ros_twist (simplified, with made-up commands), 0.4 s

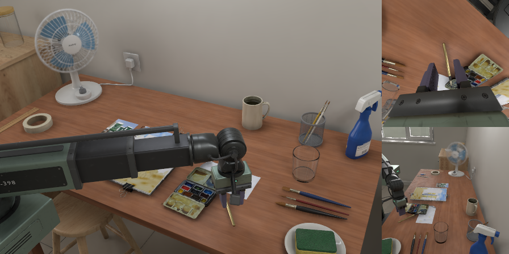R 413 -511 82, 0 0 -100, -65 76 0, 35. Camera -287 -833 839, 71 44 -56, 49 -87 -6

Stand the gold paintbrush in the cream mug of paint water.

twist: {linear: {x: 0.000, y: 0.000, z: -0.084}, angular: {x: 0.00, y: 0.00, z: 0.00}}
gripper: {position: 0.036}
